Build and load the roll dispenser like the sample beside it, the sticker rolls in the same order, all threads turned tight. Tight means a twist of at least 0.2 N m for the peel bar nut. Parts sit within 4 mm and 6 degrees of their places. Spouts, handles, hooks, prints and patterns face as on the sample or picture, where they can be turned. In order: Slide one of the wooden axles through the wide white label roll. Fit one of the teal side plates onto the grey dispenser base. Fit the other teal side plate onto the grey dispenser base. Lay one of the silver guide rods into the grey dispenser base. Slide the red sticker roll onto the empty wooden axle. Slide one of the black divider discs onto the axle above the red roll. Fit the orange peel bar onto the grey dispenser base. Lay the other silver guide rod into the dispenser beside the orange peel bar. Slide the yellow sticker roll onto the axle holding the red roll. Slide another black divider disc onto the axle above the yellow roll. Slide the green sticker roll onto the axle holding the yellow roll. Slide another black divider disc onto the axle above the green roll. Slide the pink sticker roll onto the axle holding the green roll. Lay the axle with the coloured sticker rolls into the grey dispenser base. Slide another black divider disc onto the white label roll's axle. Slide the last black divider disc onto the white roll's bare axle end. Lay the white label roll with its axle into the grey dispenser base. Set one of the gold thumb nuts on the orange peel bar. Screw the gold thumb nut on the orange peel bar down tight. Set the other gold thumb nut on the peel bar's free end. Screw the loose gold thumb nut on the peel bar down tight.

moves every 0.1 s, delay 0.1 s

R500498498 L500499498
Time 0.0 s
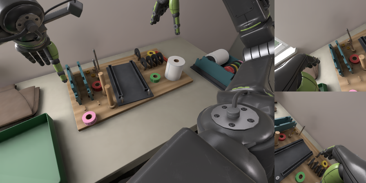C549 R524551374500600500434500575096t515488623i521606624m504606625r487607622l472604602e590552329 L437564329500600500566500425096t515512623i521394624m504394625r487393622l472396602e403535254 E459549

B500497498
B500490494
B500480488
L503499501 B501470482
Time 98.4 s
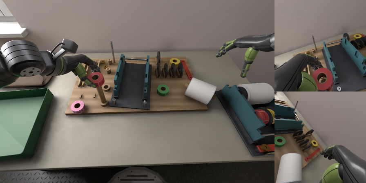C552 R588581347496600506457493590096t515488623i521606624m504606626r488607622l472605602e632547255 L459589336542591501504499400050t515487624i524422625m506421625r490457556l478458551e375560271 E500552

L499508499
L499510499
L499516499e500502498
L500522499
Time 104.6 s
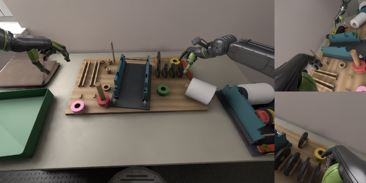C552 R558617384466594498495501600059t516496624i515598625m506543574r490540567l478539560e609557293 L423581346518598506432517429068t515495624i524412625m506411626r490460566l478461560e370555259 E500552

R500512499
hold
R500501499
R501499499
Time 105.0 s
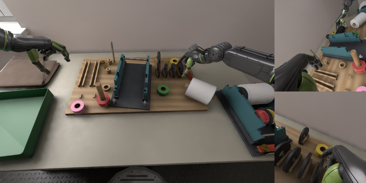C552 R558621384466594498495500600059t516496624i515598625m506543574r490540567l478539560e609558293 L423581346518598506432517429068t515495624i524412625m506411626r490460566l478461560e370555259 E500552

hold
Rt500506500i500493500
hold
Ri499494500
Rt499505500i499493500
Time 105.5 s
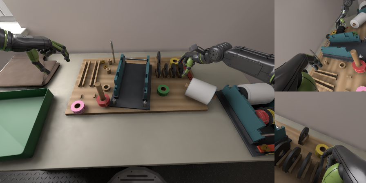C552 R558621384466594498495500600050t516502624i515591625m506543574r490540567l478539560e609559293 L423581346518598506432517429068t515495624i524412625m506411626r490460566l478461560e370555259 E500552

Rt500505500i500493500
Rt499505500i500499500
Rt500504500i500496500r500500499l501500499
Rt500509500i500491500m501500498r500500497l501500498
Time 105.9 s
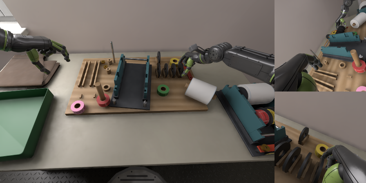C552 R558621384466594498495500600046t515504624i515589625m506543574r490540566l478539560e609559293 L423581346518598506432517429068t515495624i524412625m506411626r490460566l478461560e370555259 E500552

Rt501513500i501484500m501500497l501500497
Rm500500497r500500497
Rt501515500i502485500m500500497r500500497l501500497
Rm500500497r500500497
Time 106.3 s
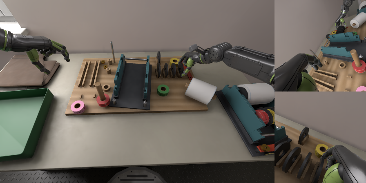C552 R558621384466594498495500600045t515504624i515586625m506543571r490540563l479539556e609558293 L423581346518598506432517429068t515495624i524412625m506411626r490460566l478461560e370555259 E500552

Rm500500497r500500497l500500498
Rm500500497r500500497l500500498
hold
Rm500500497r500501497l500501498
R500497499
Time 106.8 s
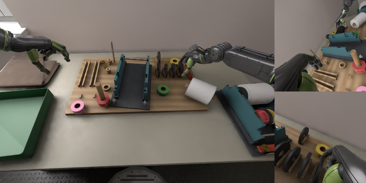C552 R558621384466594498495500600045t515505624i516587625m506543567r490540559l479540554e609558293 L423581346518598506432517429068t515495624i524412625m506411626r490460566l478461560e370555259 E500552

R500490499m500500497l500501498
R500481499
R498474498i500486500m500501498r499501499l500501499
R494469496501499498500
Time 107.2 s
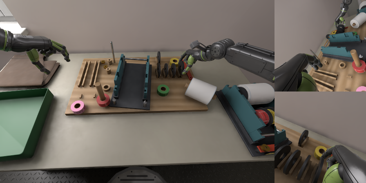C552 R558616384466594498495500600045t515505624i516587625m506543564r490540557l478541552e609557293 L423581346518598506432517429068t515495624i524412625m506411626r490460566l478461560e370555259 E500552

R484464491503497493500
R474459486506495489500m500501500r500502499e499473501
R467458482507494487500e495472504
R464459481507493486500e491474506
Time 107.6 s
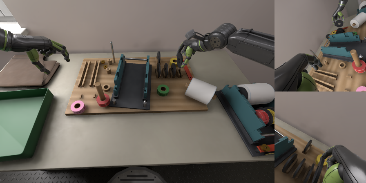C552 R549598379479598504488493599046t515505624i515587626m506545563r490543556l478542551e610546292 L423581346518598506432517429068t515495624i524412625m506411626r490460566l478461560e370555259 E500552

R463465480507493486500e487478509
R462473480507493485500e483479511
R462481480507493485500e478481514
R462488480507493485500e477484514
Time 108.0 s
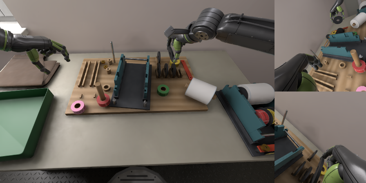C552 R535587372498599513477487597046t515505624i515587626m506545563r490543556l478542551e605538295 L423581346518598506432517429068t515495624i524412625m506411626r490460566l478461560e370555259 E500552

R462492479508492485500e473485515
R462497479508492485500
R462499479508493485500
R462500480507493485500
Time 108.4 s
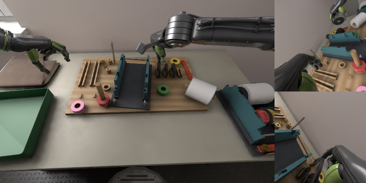C552 R517584363520594528462482590046t515505624i515587626m506545563r490543556l478542551e590531304 L423581346518598506432517429068t515495624i524412625m506411626r490460566l478461560e370555259 E500552

R463500479507493485500
R463500479508493485500e454487512
R463500479508493485500e451486509
R463500479508493485500
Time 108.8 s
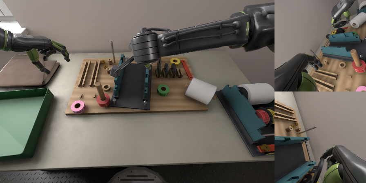C552 R501584355537583541448482583046t515505624i515587626m506545563r490543556l478542551e571525309 L423581346518598506432517429068t515495624i524412625m506411626r490460566l478461560e371555259 E500552

R463501479508493485500
R464502480508493485500
R464503480508493484500e449506501
R464504479507492485500e455518502
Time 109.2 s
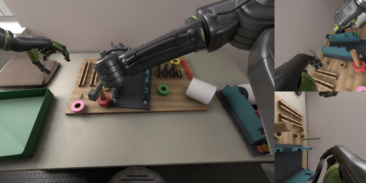C552 R486585347550567555436485575046t515505624i515587626m506545563r490543556l478542551e549525310 L423581346518598506432517429068t515495624i524412625m506411626r490460566l478461560e371555259 E500552

R464507479507492485500e456527501
R465509480508493485500e456530498
R464512480508493485500e456531494
R465513480508493485500e459530491
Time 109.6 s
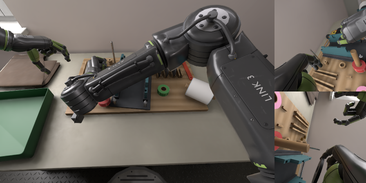C552 R470588338556548568425493566046t515505624i515587626m506545563r490543556l478542551e530537309 L423581346518598506432517429068t515495624i524412625m506411626r490460566l478461560e371555259 E500552

R471512482507494488500e465530490
R478508486505495491500e476529492
R489505493503497495500e489520496
Re495509498
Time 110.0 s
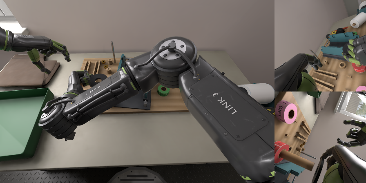C552 R460592333557535575421499561046t515505624i515587626m506545563r490543556l478542551e521547306 L424581346518598506432517429068t515495624i524412625m506411626r490460566l478461560e371555259 E500552

hold
hold
hold
hold
hold
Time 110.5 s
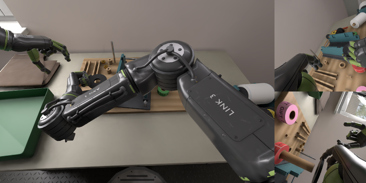C552 R460592333557534575420499561046t515505624i515587626m506545563r490543556l478542551e520549306 L424581346518598506432517429068t515495624i524412625m506411626r490460566l478461560e371555259 E500552

R502498499
hold
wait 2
R501500499501500499500
R500502499501500498500e497508500
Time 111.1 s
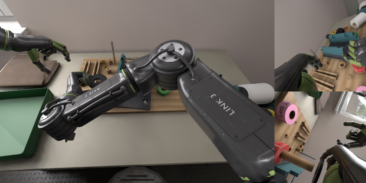C552 R460592333557534575420499560046t515505624i515587626m506545563r490543556l478542551e520549306 L424581346518598506432517429068t515495624i524412625m506411626r490460566l478461560e371555259 E500552

R500505499e498514499
R501507499e501516500
R501508499e499514499
R501510499e500514499
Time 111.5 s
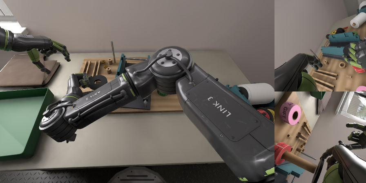C552 R460595333557533575420500561046t515505624i515587626m506545563r490543556l478542551e521555306 L424581346518598506432517429068t515495624i524412625m506411626r490460566l478461560e371555259 E500552

R501517499e499520498
R501523499e501527497
R501529499e502535495
R501531499e504538493
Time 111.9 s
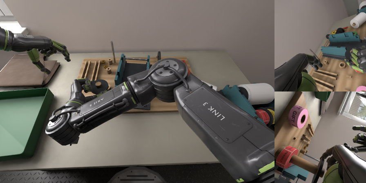C552 R460602333557533575420500561046t515505624i515587626m506545563r490543556l478542551e521562305 L424581346518598506432517429068t515495624i524412625m506411626r490460566l478461560e371555259 E500552

R502532500e504538491
R501529499e504536489
R501523499e503528490
R501515499e501517493
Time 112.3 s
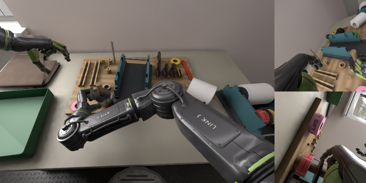C552 R460617333557533575421500561046t515505624i515587626m506545563r490543556l478542551e523581301 L424581346518598506432517429068t515495624i524412625m506411626r490460566l478461560e371555259 E500552

R501507499e500508496
hold
R501499499
hold
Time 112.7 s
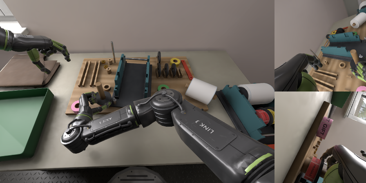C552 R460620333557533575420500561046t515505624i514587626m506545563r490543556l478542551e523583300 L424581346518598506432517429068t515495624i524412625m506411626r490460566l478461560e371555259 E500552

hold
R500499499
R499499499e499505497
R499499499
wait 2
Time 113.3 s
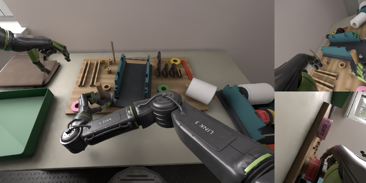C552 R459620333557533575420500561046t515505624i514587626m506545563r490543556l478542551e523584299 L424581346518598506432517429068t515495624i524412625m506411626r490460566l478461560e371555260 E500552

Rt501508500i501493500
Rt499500500i500499500
Rt500498500i500502500
Rt500496500i500504500
Rt500494500i500507500m500499503r500499502l500499501
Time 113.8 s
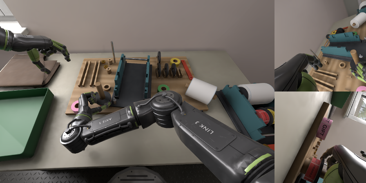C552 R459620333557533575420500561049t515502624i514589625m506545563r490543556l478542551e523584299 L424581346518598506432517429068t515495624i524412625m506411626r490460566l478461560e371555260 E500552

Rm500499507r500497503l500499504
Rt500498500m500498507r500498506l500499503
Ri501501500m500499507r500499504l501499505
Rl500500503
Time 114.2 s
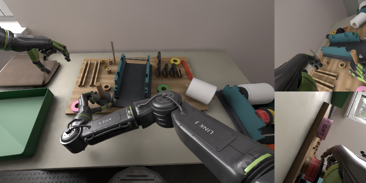C552 R459620333557533575420500561056t515497624i514595625m506543570r490540560l478540554e523584299 L424581346518598506432517429068t515495624i524412625m506411626r490460566l478461560e371555259 E500552

Rm500501503r500500502l500500503
R500495499r500500502l500500502
R499488497r500500502e500504498
R498478495m500500501r500500502e498500499
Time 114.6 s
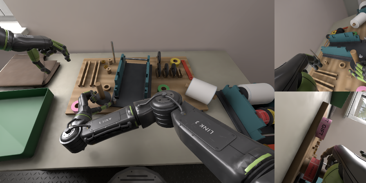C552 R459618333557533575420500561056t515498624i515595625m506544574r490540563l478540558e523584299 L424581346518598506432517429068t515495624i524412625m506411626r490460566l478461560e371555259 E500552

R497468493r500500502l501500501e495488503
R495461492r500500502e492481505
R495460491l501499501e491481504
R496469493
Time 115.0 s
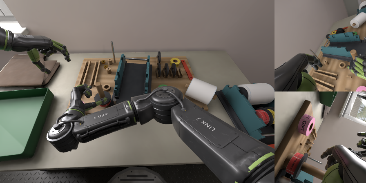C552 R457603330557533575420500561056t515498624i515595625m506544574r490540566l479540559e521578301 L424581346518598506432517429068t515495624i524412625m506411626r490460566l478461560e371555259 E500552

R499485496
R501496499
hold
hold
